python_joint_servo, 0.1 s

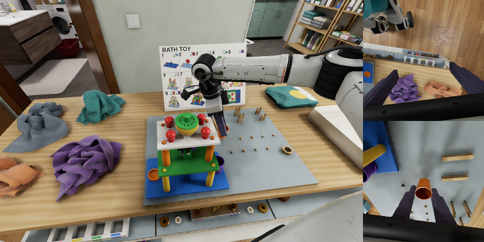R joints 91 45 -101 85 -96 100 -19, 476 -358 75, -18 -32 -93, 85 -52 1, 39. L joints 143 67 -104 110 -57 115 -132, 330 329 355, 0 0 -100, 0 100 0, 128. Torso joints 385. Base. Head -24 43. Camera 146 -34 519, 67 -30 -68, -41 -91 0
right.servo_j([1.587, 0.788, -1.766, 1.478, -1.673, 1.741, -0.334])
right.gripper.move(0.039)
left.servo_j([2.488, 1.164, -1.813, 1.925, -1.002, 2.002, -2.297])
left.gripper.move(0.128)
torso.move(0.385)
base.move(0.000, 0.000, 0.000)
head.move(-0.421, 0.751)

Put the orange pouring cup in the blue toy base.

right.servo_j([1.602, 0.690, -1.750, 1.436, -1.659, 1.777, -0.336])
right.gripper.move(0.029)
left.servo_j([2.487, 1.165, -1.813, 1.924, -1.003, 2.002, -2.299])
head.move(-0.424, 0.750)
